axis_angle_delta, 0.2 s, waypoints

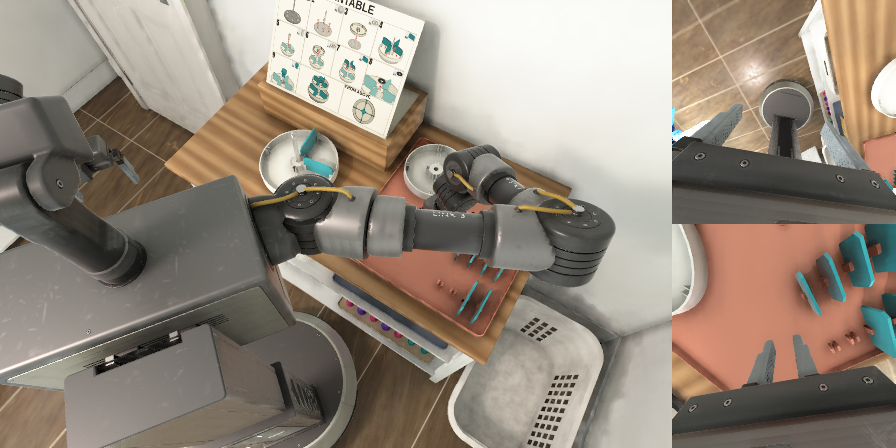R 87 -566 83, 0 0 -100, -97 -25 0, 26. L 371 110 312, 0 0 -100, 0 -100 0, 110. Base. Camera -242 -226 1003, 44 -11 -89, -35 -93 -6

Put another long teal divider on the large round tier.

right position: -5.3 -0.4 1.1; rotation: 0.01 0.01 1.00 7.0
left position: 0.0 0.0 0.0; rotation: -0.38 -0.92 -0.12 0.1
base: 0.0 0.0 0.0
